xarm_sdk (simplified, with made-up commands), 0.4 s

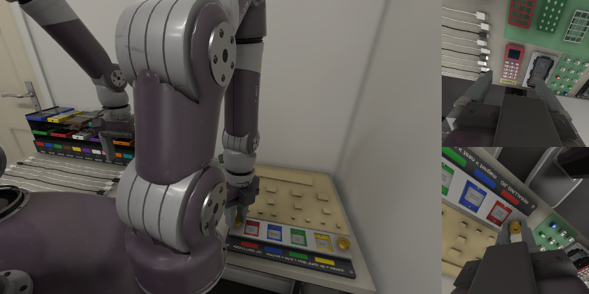R 270 -239 41, 0 1 -100, -72 70 1, 26. L 331 93 144, 0 0 -100, 0 -100 0, 94. Base. Camera -128 -286 438, 88 19 -44, 22 -98 1
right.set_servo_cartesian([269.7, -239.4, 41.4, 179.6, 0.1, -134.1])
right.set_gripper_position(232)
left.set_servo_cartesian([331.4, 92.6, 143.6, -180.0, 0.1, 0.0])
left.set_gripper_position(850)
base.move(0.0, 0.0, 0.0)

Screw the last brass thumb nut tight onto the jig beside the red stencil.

right.set_servo_cartesian([270.4, -240.4, 41.0, 179.5, 0.2, -120.4])
right.set_gripper_position(367)
left.set_servo_cartesian([331.9, 92.3, 143.4, -179.9, 0.1, 0.0])
base.move(-0.2, -0.1, 0.0)
